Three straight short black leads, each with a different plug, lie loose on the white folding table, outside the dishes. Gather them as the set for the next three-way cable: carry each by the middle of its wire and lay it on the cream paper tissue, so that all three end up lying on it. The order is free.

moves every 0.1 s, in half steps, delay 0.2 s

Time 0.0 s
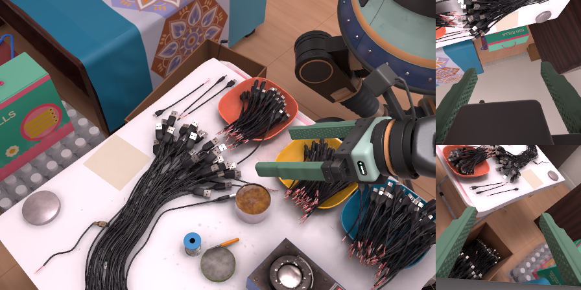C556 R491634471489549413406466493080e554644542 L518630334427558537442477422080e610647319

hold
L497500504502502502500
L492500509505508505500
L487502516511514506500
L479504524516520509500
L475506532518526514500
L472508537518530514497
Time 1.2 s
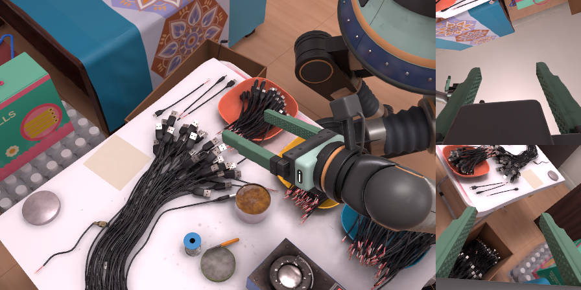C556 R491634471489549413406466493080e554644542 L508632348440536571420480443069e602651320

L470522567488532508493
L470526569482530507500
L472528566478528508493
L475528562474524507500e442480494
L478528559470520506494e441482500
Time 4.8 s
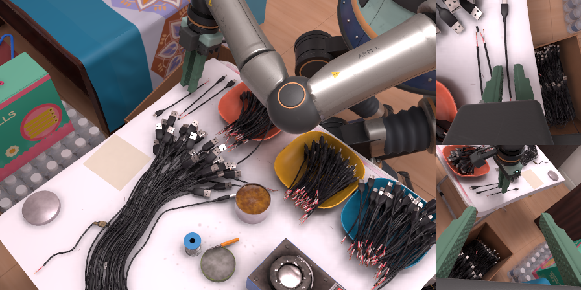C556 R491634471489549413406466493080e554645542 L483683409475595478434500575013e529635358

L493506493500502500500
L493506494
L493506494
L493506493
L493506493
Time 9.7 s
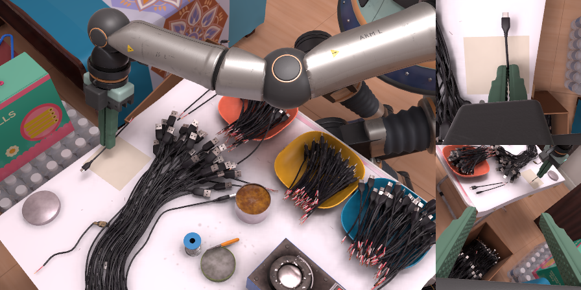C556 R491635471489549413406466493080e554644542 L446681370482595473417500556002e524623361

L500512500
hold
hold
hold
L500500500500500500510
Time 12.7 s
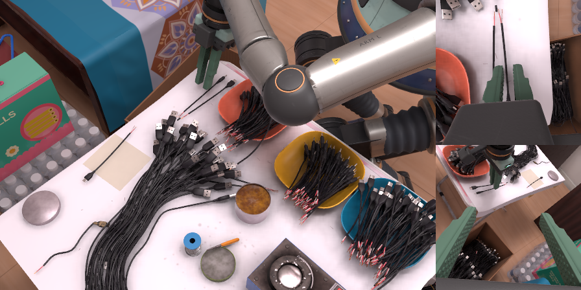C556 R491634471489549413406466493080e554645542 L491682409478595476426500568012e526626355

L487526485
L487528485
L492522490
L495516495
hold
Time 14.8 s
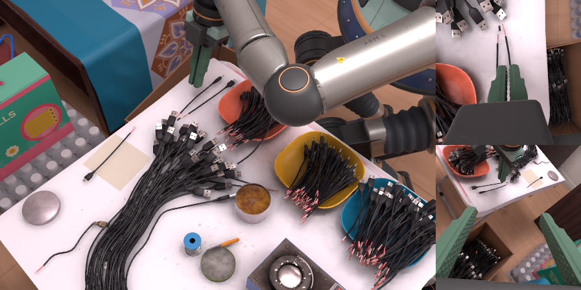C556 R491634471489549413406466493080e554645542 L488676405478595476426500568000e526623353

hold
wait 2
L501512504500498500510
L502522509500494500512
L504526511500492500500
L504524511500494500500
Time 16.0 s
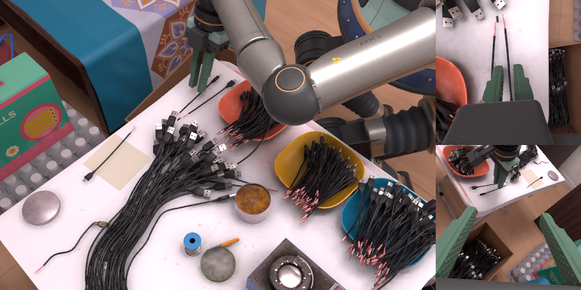C556 R491634471489549413406466493080e554645542 L488682407479595475423500564012e526626355

L498504498
L496508497
L497510495
L497510495
L495510495
L495510495
L497510495
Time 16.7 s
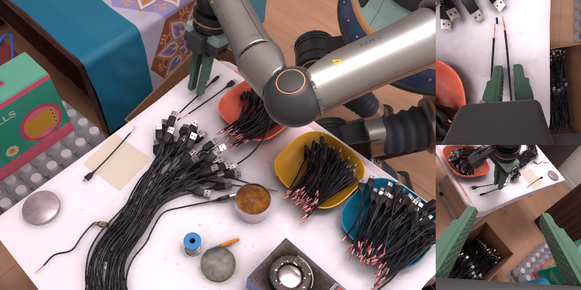C556 R491634471489549413406466493080e554645542 L488684407479595475423500564012e527627355

L498510498
L498510498
L498508500
L500508500
L500510500
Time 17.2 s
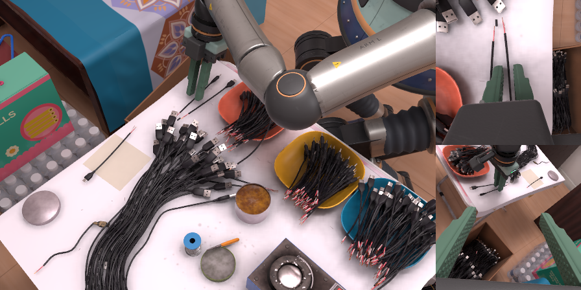C556 R491634471489549413406466493080e554645542 L487687406479595475423500564012e527628355

L500510500
L500510500
L500500500
hold
hold
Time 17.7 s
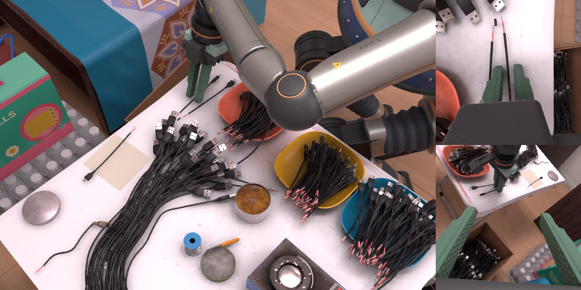C556 R491634471489549413406466493080e554644542 L487688406479595475423500564012e527629355

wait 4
L500502500500500500488
hold
hold
hold
L500500500
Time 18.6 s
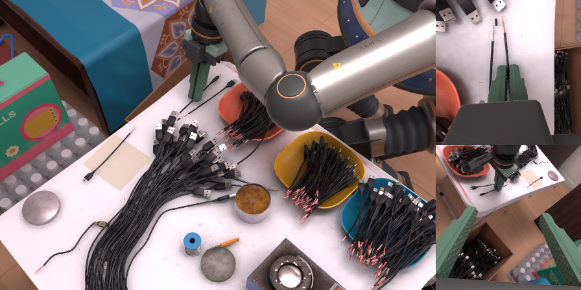C556 R491634471489549413406466493080e554645542 L487688406479595475423500564003e527629355

L500490500
L500476500
L496458497
L495450495
L493456493
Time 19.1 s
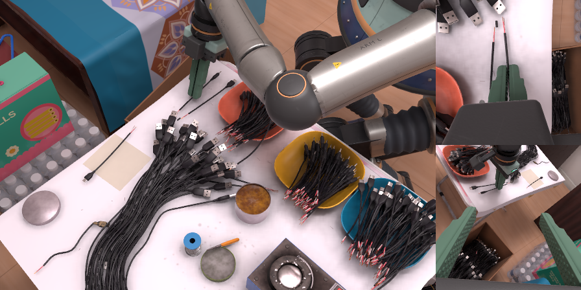C556 R491634471489549413406466493080e554645542 L487685406479595475423500564002e527628354

L495472493
L496486497
hold
L500500500
hold
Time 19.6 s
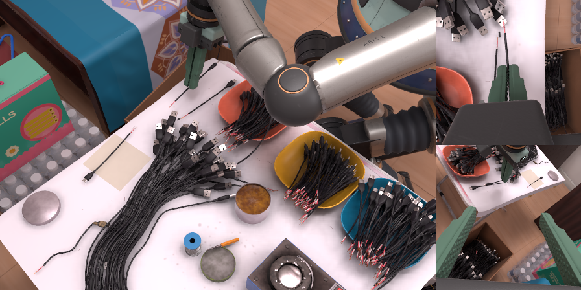C556 R491634471489549413406466493080e554645542 L485676404479595475423500564002e526624353

hold
hold
L492486490
L480472480
L460464463500498500500
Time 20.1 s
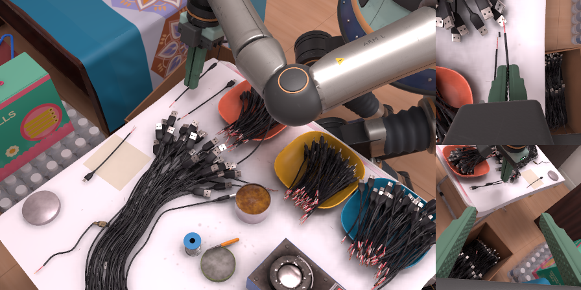C556 R491634471489549413406466493080e554645542 L485676404479595475423500564002e526624353

L443464448500494500500
L431476439500494500500e501474486
L425490436500496500500e500478492
L424498430500496502500e499486496
L427500426500496502500e501490496
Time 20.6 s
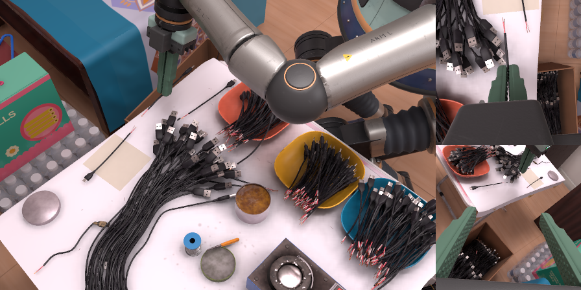C556 R491634471489549413406466493080e554645542 L471668391481595475421500561002e526618350

L432504421500494502500e498494502
L437512420e497494504
L450540435500498502500
L462568454500498502500
L478574475
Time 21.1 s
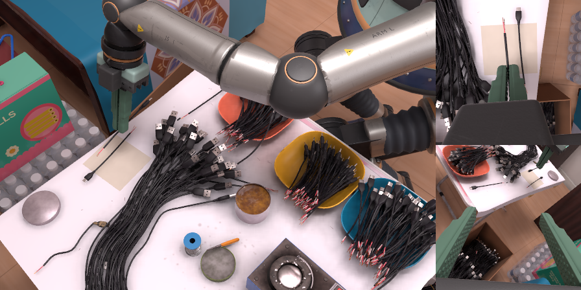C556 R491635471489549413406466493080e554645542 L453670370482595474418500557002e526615350

L488564489
L496544497
L500530500
L500514500
hold
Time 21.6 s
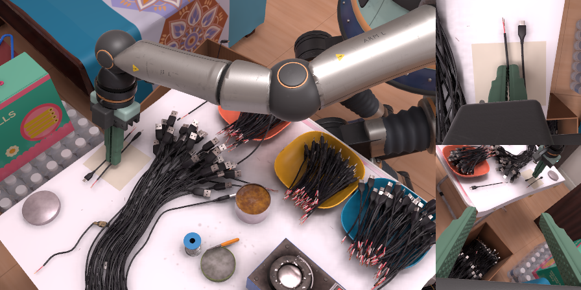C556 R491634471489549413406466493080e554645542 L449686365481595474418500557002e526622354

hold
hold
L500500500500500500510
L500500500500500500506
hold
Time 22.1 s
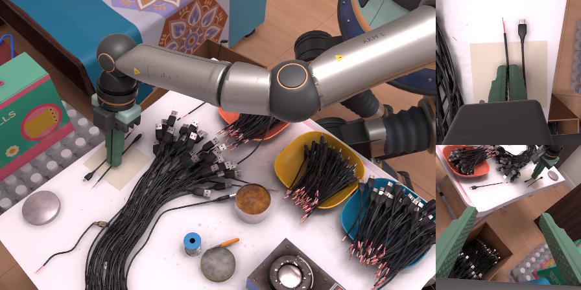C556 R491634471489549413406466493080e554645542 L449687365481595474418500557003e526623354

hold
L502490502
L503472505
L510448512
L520428522
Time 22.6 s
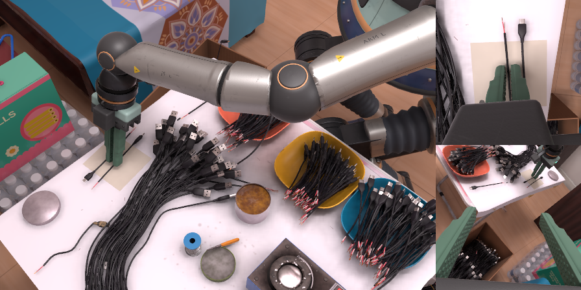C556 R491635471489549413406466493080e554645542 L449685366481595474418500557006e526622354

L538430536500504500503e503472474
L561456553500510498500e511482467
L575480564500514498500
L580494567500514498500
L582502568500514498500
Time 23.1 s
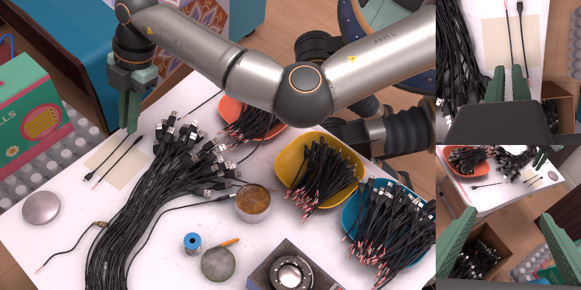C556 R491634471489548413406466493080e554645542 L459671376480595475421500561008e527617347

L584504568500514498500
L582506568500514498503
L582510570500514498500
L576522567500512498500e494514517
L566542556500508498500
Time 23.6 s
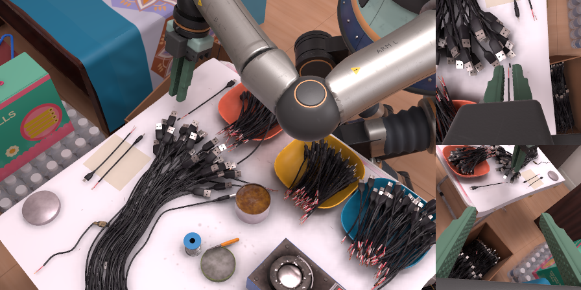C556 R491634471489549413406466493080e554645542 L482671394477595478430500572011e529620344

L549552541500504498500
L530546524500502498500
L514530511
hold
L502502502
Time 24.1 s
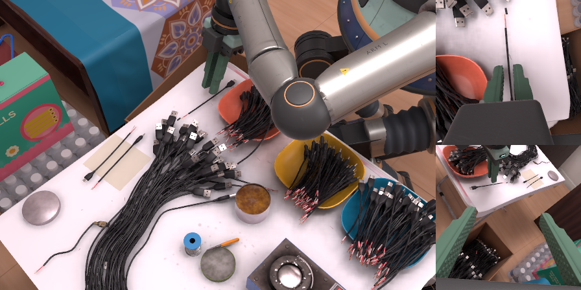C556 R491634471489549413406466493080e554645542 L495681405476595479434500575011e529626349

hold
hold
L493512494
L486526489
L488528487
L493522493
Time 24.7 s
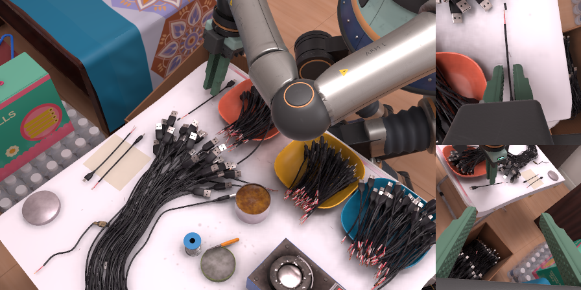C556 R491634471489549413406466493080e554645542 L495683405476595479434500575011e529627349

L496516497
L498510498
hold
hold
L500502500500500500489
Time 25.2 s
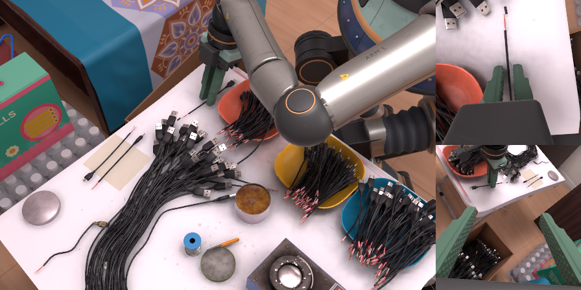C556 R491634471489549413406466493080e554645542 L493688404476595479434500575011e530629348

hold
hold
hold
hold
L500490500
L498476500
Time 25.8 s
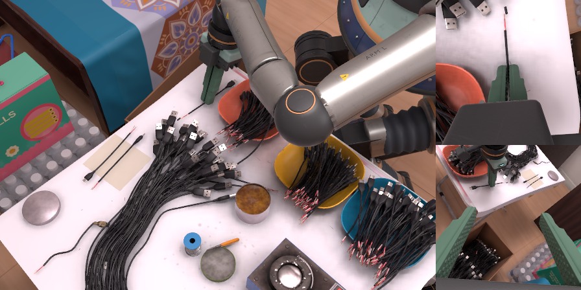C556 R491634471489549413406466493080e554645542 L493688404476595479434500575002e530629348

L496460497
L495450495
L493458493e495474493
L493470494
L496486497
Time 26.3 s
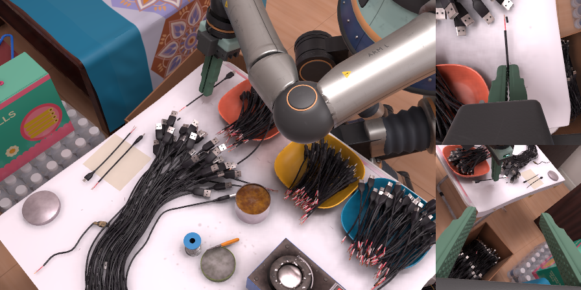C556 R491634471489549413406466493080e554645542 L492679403476595479434500575002e529626348

hold
L500500500
hold
L498498498
L490486490500498500500
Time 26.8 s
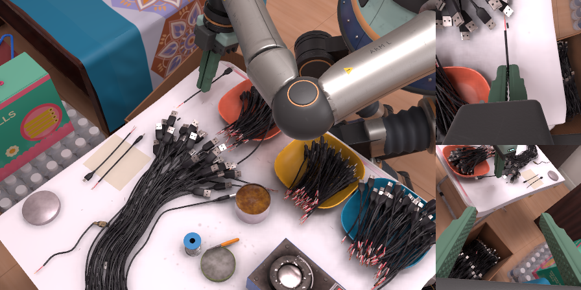C556 R491634471489549413406466493080e554645542 L492677402476595479434500575002e529623347

L478472479500496500500
L456462465500492500500
L436462452500488500500
L421476445500486500500
L414490442500486500500
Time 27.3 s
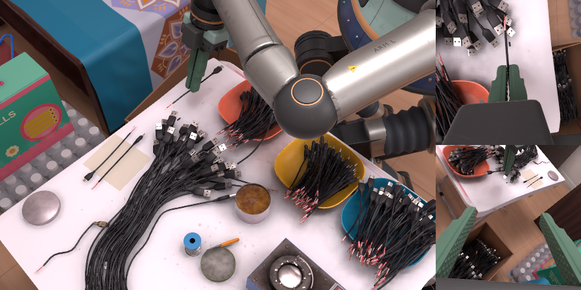C556 R491634471489549413406466493080e554645542 L485670396478595478431500572002e529621346

L415500434500486502500
L421500425500486502500e498484500
L433502417500488502500
L444508415500488502500
L452536423500490502500
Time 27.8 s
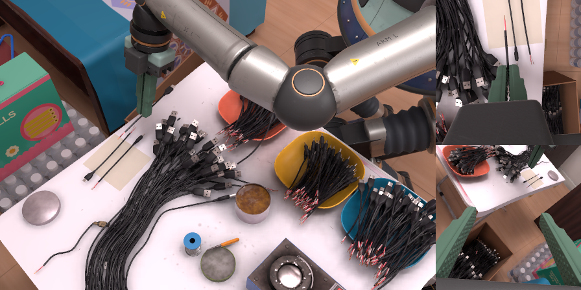C556 R491634471489549413406466493080e554645542 L463668378481595475422501562002e528616346

L464564444500494502500
L478576467
L489566485
L495548497
L498532500
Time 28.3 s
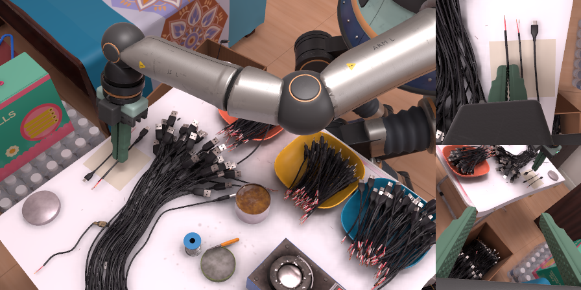C556 R491634471489549413406466493080e554645542 L453681363482595474418500557002e528620347

L500514500
L502506500500498500500
hold
hold
L500500500500500500510
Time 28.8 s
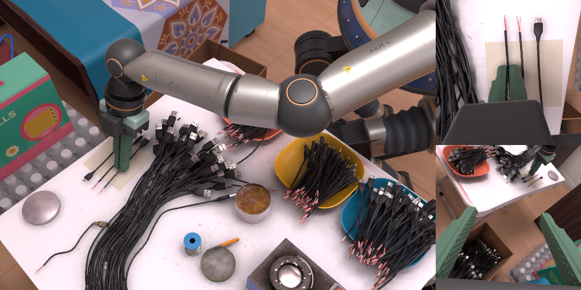C556 R491634471489549413406466493080e554644542 L453687363482595474418500557002e528623348

L500500500500500500506
hold
hold
L500496500
L502484502
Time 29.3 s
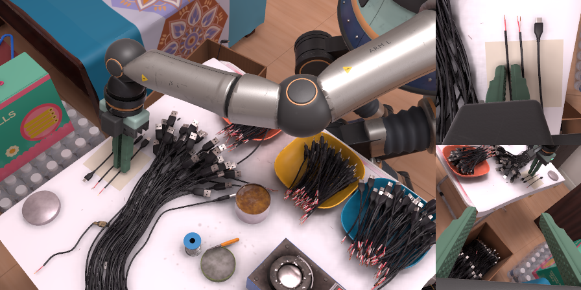C556 R491634471489549413406466493080e554645542 L453687363482595474418500557006e528623348

L503466505500500500503
L509444508e498470487
L516424511500500500526
L531418508
L548424504498500500540
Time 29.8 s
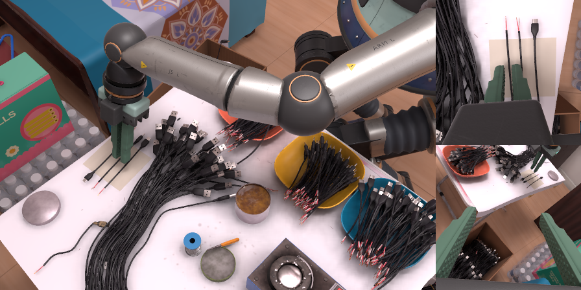C556 R491634471489549413406466493080e554644542 L454678364482595474418500557013e528620347

L561438500498500500533
L564450497500500500535
L552464496
L533478499
L516490499498500498500
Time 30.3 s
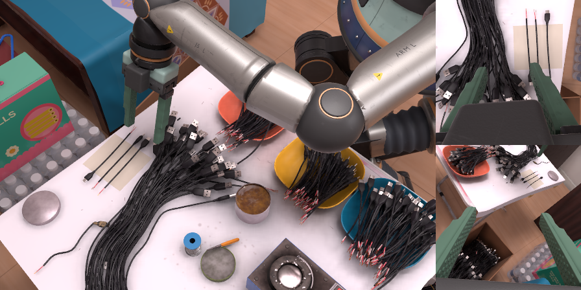C556 R491634471489548413406466493080e554644542 L468660364481594474418499557058e534614336

hold
hold
hold
hold
hold
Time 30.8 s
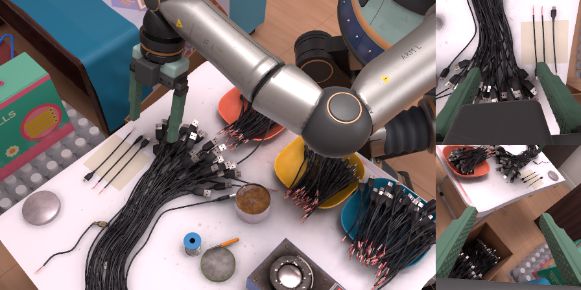C556 R491634471489549413406466493080e554644542 L471658364482594473418500557070e535613333

hold
hold
hold
hold
hold
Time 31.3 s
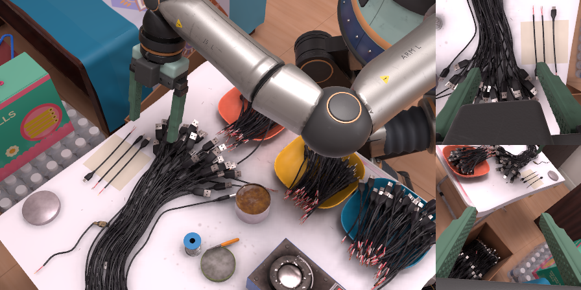C556 R491634471489549413406466493080e554644542 L471658364482594473418500557070e535613333

done
